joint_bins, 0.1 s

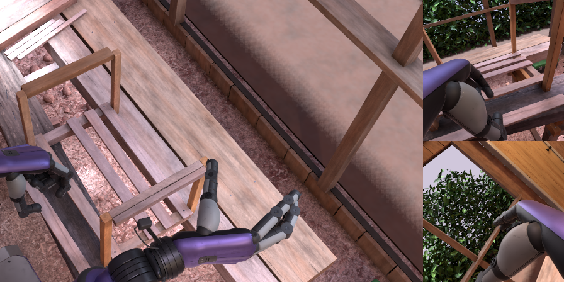R joints 3 -3 7 136 0 -45 85, 763 -370 507, 86 50 -1, 50 -86 4, 168, tips 26 -19 216, 37 182 218, 7 183 219, -22 184 213, -49 181 180. L joints 61 34 -118 136 -10 -84 129, 431 42 88, 11 -40 -91, -99 -4 -10, 27, tips 29 -45 196, 29 -119 198, 11 -76 130, -17 -70 115, -38 -68 104. Torso joints 534. Camera 176 -742 1644, 42 37 -83, 79 -59 13

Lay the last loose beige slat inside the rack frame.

127 128 128 128 128 129 128 255 128 128 128 128 128 128 128 128 128 128 128 128 128 128 128 124 128 127 124 124 130 129 40 128 128 128 128 128 128 128 128 128 128 128 128 128 128 128 130
